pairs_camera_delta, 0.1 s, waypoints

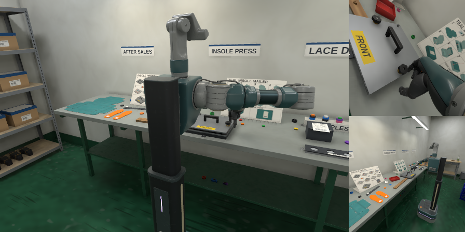R 360 47 1331, 4 93 36, -11 -36 93, 32, tips 15 17 125, 14 83 126, 6 44 74, -10 40 64, -22 40 58. Base. Camera 603, -4 -93 -35

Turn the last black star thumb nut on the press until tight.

position x=-4 y=+6 z=-11 rotation rx=-0.5 ry=-0.8 rz=-0.2 grip=-4 thumb thumb_x=-1 thumb_y=+0 thumb_z=+0 index index_x=+1 index_y=-7 index_z=+0 middle middle_x=+0 middle_y=+0 middle_z=+0 ring ring_x=+0 ring_y=+0 ring_z=+1 little little_x=+0 little_y=+0 little_z=+0 | base forward=+0 left=+0 turn_left=-0.1
